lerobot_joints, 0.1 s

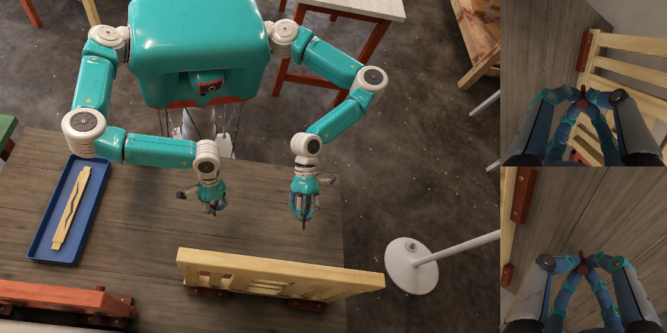R joints 94 33 -79 92 79 -76 -68, 517 -36 113, 27 8 -96, -82 54 -19, 13, tips 0 -15 122, 13 0 123, 0 11 122, -12 0 122. L joints 82 62 -78 109 42 -59 -54, 613 212 159, 76 -9 -64, 50 72 49, 12, tips 0 12 123, 14 0 122, 0 -13 123, -11 0 123. Torso joints 334. Base. Camera 859 -134 1026, -44 23 -87, 23 96 14
{"right_j1.pos": 93.5, "right_j2.pos": 33.4, "right_j3.pos": -79.5, "right_j4.pos": 92.0, "right_j5.pos": 78.7, "right_j6.pos": -75.9, "right_j7.pos": -68.3, "right_grip.pos": 10, "right_thumb_x.pos": 0.0, "right_thumb_y.pos": -15.0, "right_thumb_z.pos": 122.5, "right_index_x.pos": 13.5, "right_index_y.pos": 0.0, "right_index_z.pos": 122.8, "right_middle_x.pos": 0.0, "right_middle_y.pos": 11.4, "right_middle_z.pos": 122.4, "right_ring_x.pos": -12.1, "right_ring_y.pos": 0.0, "right_ring_z.pos": 122.4, "left_j1.pos": 82.3, "left_j2.pos": 61.8, "left_j3.pos": -77.8, "left_j4.pos": 108.9, "left_j5.pos": 41.8, "left_j6.pos": -59.2, "left_j7.pos": -54.2, "left_grip.pos": 9, "left_thumb_x.pos": 0.0, "left_thumb_y.pos": 12.4, "left_thumb_z.pos": 122.6, "left_index_x.pos": 14.3, "left_index_y.pos": 0.0, "left_index_z.pos": 122.3, "left_middle_x.pos": 0.0, "left_middle_y.pos": -12.8, "left_middle_z.pos": 123.1, "left_ring_x.pos": -11.3, "left_ring_y.pos": 0.0, "left_ring_z.pos": 122.7, "t1.pos": 334.3, "forward.pos": 0.0, "left.pos": 0.0, "turn_left.pos": 0.0}

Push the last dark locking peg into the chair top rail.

{"right_j1.pos": 93.2, "right_j2.pos": 35.8, "right_j3.pos": -80.8, "right_j4.pos": 97.7, "right_j5.pos": 69.1, "right_j6.pos": -72.8, "right_j7.pos": -60.9, "right_grip.pos": 0, "right_thumb_x.pos": 0.0, "right_thumb_y.pos": -3.1, "right_thumb_z.pos": 116.4, "right_index_x.pos": -3.5, "right_index_y.pos": -3.0, "right_index_z.pos": 112.9, "right_middle_x.pos": -1.0, "right_middle_y.pos": 0.3, "right_middle_z.pos": 117.2, "right_ring_x.pos": 1.9, "right_ring_y.pos": -3.0, "right_ring_z.pos": 114.3, "left_j1.pos": 79.5, "left_j2.pos": 63.8, "left_j3.pos": -76.0, "left_j4.pos": 105.8, "left_j5.pos": 33.0, "left_j6.pos": -50.9, "left_j7.pos": -53.8, "left_grip.pos": 0, "left_thumb_x.pos": 1.0, "left_thumb_y.pos": -2.6, "left_thumb_z.pos": 113.6, "left_index_x.pos": -7.7, "left_index_y.pos": 1.0, "left_index_z.pos": 108.3, "left_middle_x.pos": 3.0, "left_middle_y.pos": 9.2, "left_middle_z.pos": 109.1, "left_ring_x.pos": 8.8, "left_ring_y.pos": 1.0, "left_ring_z.pos": 110.7, "t1.pos": 334.3, "forward.pos": 0.5, "left.pos": 0.0, "turn_left.pos": 0.0}
